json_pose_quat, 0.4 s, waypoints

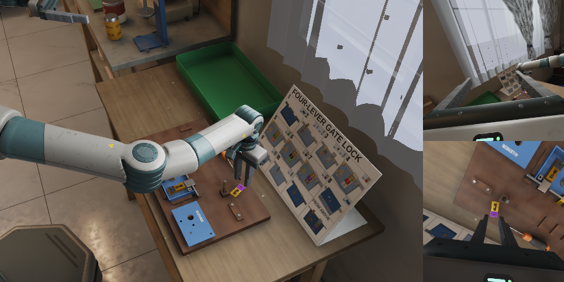R 635 -643 70, 1 0 -100, 2 100 1, 31. L 556 -101 512, 56 -83 -7, -83 -55 -12, 128. Base. Camera -51 -1135 1125, 51 47 -72, 67 -74 0
{"right": {"position": [0.635, -0.643, 0.070], "rotation": [0.003, 0.012, 1.000, 0.002], "gripper": 0.031}, "left": {"position": [0.556, -0.101, 0.512], "rotation": [0.283, 0.625, -0.382, 0.619], "gripper": 0.128}, "base": [0.000, 0.000, 0.000]}

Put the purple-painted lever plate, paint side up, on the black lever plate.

{"right": {"position": [0.614, -0.642, 0.038], "rotation": [0.002, 0.013, 1.000, 0.004], "gripper": 0.040}, "left": {"rotation": [0.283, 0.626, -0.382, 0.618]}}
